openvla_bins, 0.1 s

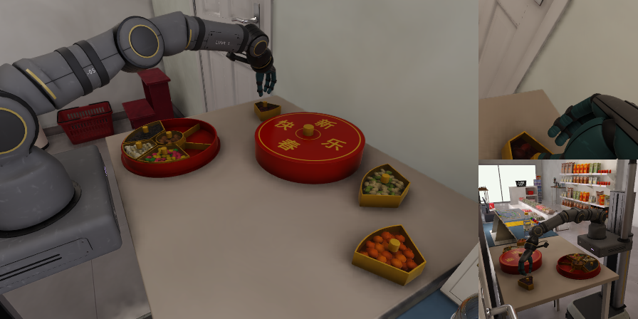R 79 -219 931, -5 75 66, 61 -50 61, 19, tips 13 23 104, 18 56 105, 4 56 105. Base. Camera 1254, -5 -84 -54

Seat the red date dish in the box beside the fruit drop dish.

128 128 128 128 128 128 61 128 128 128 128 128 128 128 128 128 128 128 128
